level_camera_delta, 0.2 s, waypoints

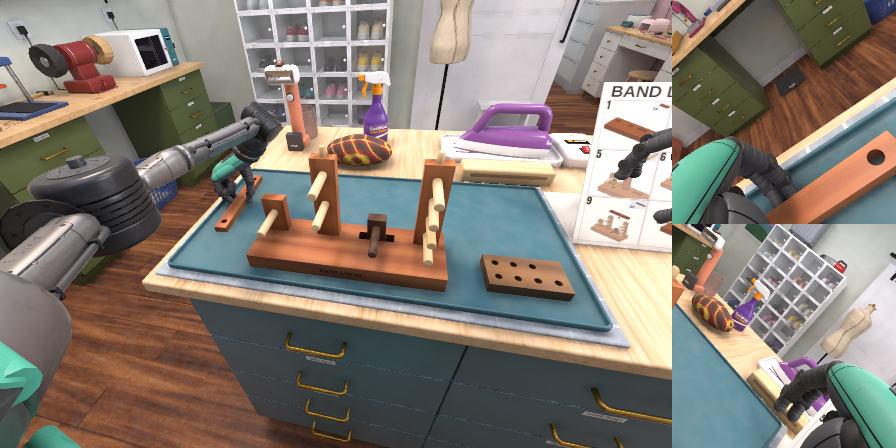R 382 221 312, -7 91 41, -17 -42 89, 50, tips 15 14 125, 24 79 125, 6 79 125, -10 40 66, -21 39 59. L -260 400 613, 0 100 -1, 99 0 -15, 25, tips 15 -26 125, 24 -66 126, 7 -66 126, -10 -40 66, -21 -39 60. Base. Head 25 33. Camera 420, -3 63 78, 100 5 0

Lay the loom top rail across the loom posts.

R500500500500500500501t500500500m500500500r500500500l500500500 L500500500500500500484t501484496i499508498m500507497r500500498l500500498 B500500500 E500500
